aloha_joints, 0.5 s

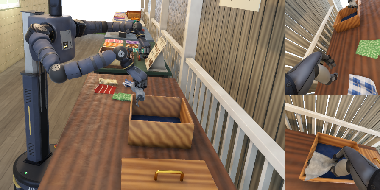R joints 58 37 -42 85 54 -75 38, 661 -202 203, -5 29 -95, 100 -1 -6, 0, tips 14 37 125, 25 49 125, 7 50 126, -10 43 56, -22 42 51. L joints 67 82 -61 101 100 -62 -19, 505 401 240, -1 0 -100, -82 58 1, 21, tips 16 -29 124, 23 -65 125, 7 -65 125, -10 -40 66, -21 -39 60. Torso joints 695. Base. Camera 1040 -1629 686, -23 91 -33, 96 27 8
[1.169, 1.438, -1.063, 1.769, 1.745, -1.078, -0.337, 0.22, 0.016, -0.029, 0.124, 0.023, -0.065, 0.125, 0.007, -0.065, 0.125, -0.010, -0.040, 0.066, -0.021, -0.039, 0.060, 1.012, 0.638, -0.736, 1.486, 0.946, -1.316, 0.667, 0.00, 0.014, 0.037, 0.125, 0.025, 0.049, 0.125, 0.007, 0.050, 0.126, -0.010, 0.043, 0.056, -0.022, 0.042, 0.051, 0.695, 0.000, 0.000, 0.000]

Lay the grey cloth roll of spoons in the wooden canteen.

[1.169, 1.439, -1.063, 1.770, 1.746, -1.078, -0.337, 0.22, 0.015, -0.029, 0.124, 0.023, -0.065, 0.125, 0.006, -0.065, 0.126, -0.010, -0.040, 0.066, -0.021, -0.039, 0.059, 1.137, 0.497, -0.747, 1.120, 0.951, -1.235, 0.477, 0.00, 0.017, 0.057, 0.117, 0.021, 0.039, 0.121, 0.005, 0.041, 0.120, -0.011, 0.043, 0.056, -0.021, 0.041, 0.051, 0.695, 0.000, 0.000, 0.001]
